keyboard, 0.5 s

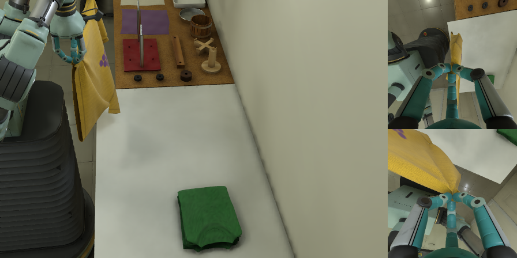R -301 724 985, 0 100 0, 0 0 -100, 2, tips 0 -9 146, 7 4 146, -8 2 147. L -305 686 1298, 0 100 0, 87 0 50, 1, tips 0 7 147, 7 -5 148, -8 -6 146. Base. Camera 1995, 5 71 70, 100 -6 0

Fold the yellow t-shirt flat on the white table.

R> z46 L> a1 z51
